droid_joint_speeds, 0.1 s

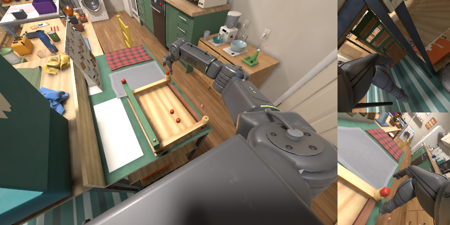R joints 66 39 -61 56 57 -53 16, 700 -336 963, 2 0 -100, 100 -1 2, 81, tips 13 -10 103, 19 86 105, 5 89 105, -8 34 56, -18 32 50. L joints -64 54 -13 117 -50 -29 97, 141 320 720, 0 0 -100, -100 0 0, 81, tips 13 10 103, 18 -89 104, 3 -90 105, -11 -90 102, -24 -88 86. Torso joints 772. Base. Camera 115 -33 1437, 50 -26 -83, -47 -88 0

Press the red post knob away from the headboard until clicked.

[0.00, 0.00, 0.00, 0.00, 0.00, 0.00, 0.00, 0.07, 0.000, 0.099, 0.012, 0.007, -0.067, 0.015, -0.003, -0.093, 0.002, 0.000, 0.000, 0.000, 0.000, 0.000, 0.000, 0.00, 0.00, 0.00, 0.00, 0.00, 0.00, 0.00, 0.00, 0.000, 0.000, 0.000, 0.000, 0.000, 0.000, 0.000, 0.000, 0.000, 0.000, 0.000, 0.000, 0.000, 0.000, 0.000, 0.000, 0.000, 0.000, 0.00]
